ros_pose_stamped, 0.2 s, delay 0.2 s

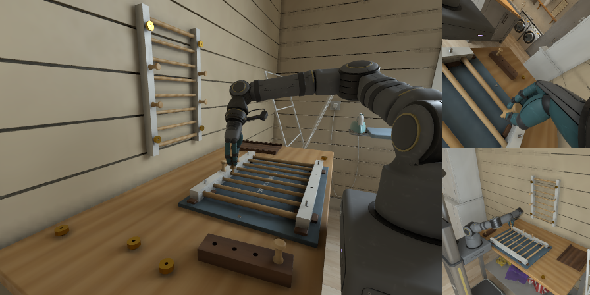R 457 -68 120, 0 0 -100, -11 99 0, 5, tips 13 28 104, 20 45 105, 5 47 105. Base. Camera 216 474 309, 45 -86 -24, -89 -46 0
pose: {position: {x: 0.4571, y: -0.0679, z: 0.1197}, orientation: {x: 0.053, y: -0.999, z: 0.000, w: 0.002}}
gripper: {position: 0.0051}
thumb: {thumb_x: 0.0128, thumb_y: 0.0280, thumb_z: 0.1038}
index: {index_x: 0.0197, index_y: 0.0446, index_z: 0.1049}
middle: {middle_x: 0.0052, middle_y: 0.0468, middle_z: 0.1051}
base: {forward: 0.0000, left: 0.0000, turn_left: 0.000}

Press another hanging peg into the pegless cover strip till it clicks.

pose: {position: {x: 0.3880, y: -0.1668, z: 0.1192}, orientation: {x: -0.058, y: -0.998, z: 0.003, w: 0.002}}
gripper: {position: 0.0000}
thumb: {thumb_x: 0.0129, thumb_y: 0.0350, thumb_z: 0.1018}
index: {index_x: 0.0196, index_y: 0.0424, index_z: 0.1040}
middle: {middle_x: 0.0050, middle_y: 0.0421, middle_z: 0.1030}
